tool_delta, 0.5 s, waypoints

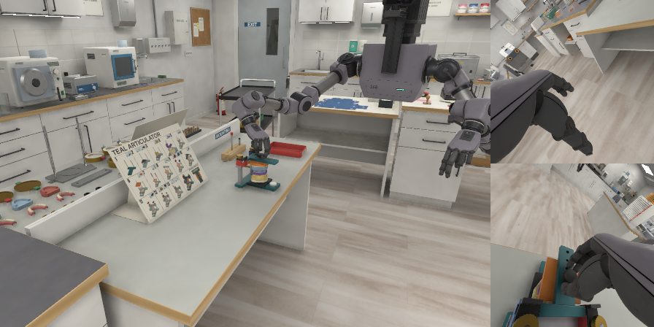R 69 496 1359, 1 100 -2, 66 -2 -75, 29, tips 15 25 124, 22 69 125, 5 68 125, -11 40 66, -27 38 59. L 710 436 1045, 0 100 0, 75 0 66, 96, tips 15 10 124, 26 -103 125, 5 -104 125, -11 -40 66, -27 -37 59. Base. Camera 650, 0 37 93, 100 0 0

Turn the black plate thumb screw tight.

R500500500500499551479t500510498i500493499m500494499r500500500l500500499 L500500500t500500500i500500500m500500500r500500500l500500500 B500500500
